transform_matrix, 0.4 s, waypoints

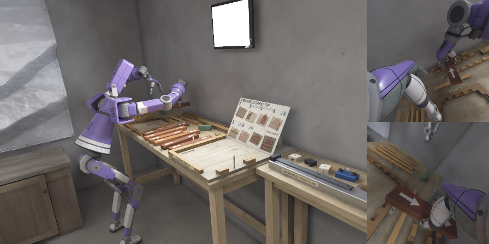R 647 -105 138, 0 0 -100, 30 95 0, 26, tips 15 19 124, 16 75 125, 6 45 62, -10 43 56. L 509 5 266, 0 0 -100, -100 0 0, 96, tips 15 12 123, 21 -106 124, 4 -106 125, -13 -107 122. Base. Camera -884 -2053 703, 60 75 -28, 76 -65 -10
right matrix: -0.953 0.304 0.001 0.647 0.304 0.953 0.001 -0.105 -0.001 0.001 -1.000 0.138; gripper: 0.026; thumb: 0.015 0.019 0.124; index: 0.016 0.075 0.125; middle: 0.006 0.045 0.062; ring: -0.010 0.043 0.056
left matrix: -0.001 -1.000 -0.002 0.509 -1.000 0.001 -0.001 0.005 0.001 0.002 -1.000 0.266; gripper: 0.096; thumb: 0.015 0.012 0.123; index: 0.021 -0.106 0.124; middle: 0.004 -0.106 0.125; ring: -0.013 -0.107 0.122
base: 0.000 0.000 0.000

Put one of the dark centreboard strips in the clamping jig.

right matrix: -0.953 0.304 0.002 0.646 0.304 0.953 0.001 -0.105 -0.002 0.001 -1.000 0.139; gripper: 0.010; thumb: 0.017 0.046 0.117; index: 0.018 0.047 0.117; middle: 0.006 0.045 0.063
left matrix: -0.001 -1.000 -0.001 0.508 -1.000 0.001 -0.001 0.005 0.001 0.001 -1.000 0.267
base: -0.035 -0.066 -0.063
